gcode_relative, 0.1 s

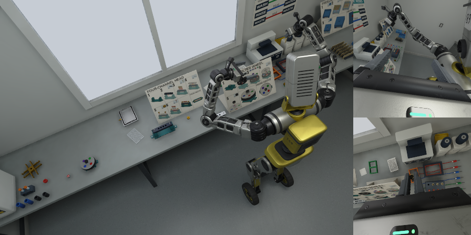R 584 -389 409, 52 0 -85, 0 -100 -1, 11. L 346 97 560, -5 -97 -25, -100 5 3, 110. Base. Camera -436 741 1629, 54 -11 -83, -41 -90 -15

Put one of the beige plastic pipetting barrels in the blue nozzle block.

T1 G91 G1 X-0.4 Y0.9 Z-0.1 A0.0 B0.0 C0.0 S0.0
M100 (base) 6.7 0.0 2.6
